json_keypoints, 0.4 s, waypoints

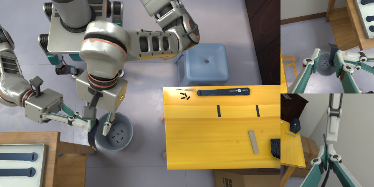R 669 175 885, 42 91 -1, 64 -29 71, 2. L 676 217 920, 43 -21 -88, -42 -91 1, 34. Camera 756 334 1478, -29 0 -96, 2 100 0
{"right": {"points": [618.6, 65.6, 885.4, 661.9, 177.7, 876.9, 675.7, 171.4, 892.2]}, "left": {"points": [624.8, 241.6, 1025.4, 664.6, 192.5, 919.9, 687.5, 241.3, 919.6]}}

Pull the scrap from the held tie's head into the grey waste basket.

{"right": {"points": [619.8, 64.7, 885.6, 664.5, 176.3, 878.2, 677.3, 170.2, 892.4]}, "left": {"points": [615.6, 244.3, 1019.7, 665.1, 190.9, 920.5, 688.3, 239.6, 920.6]}}
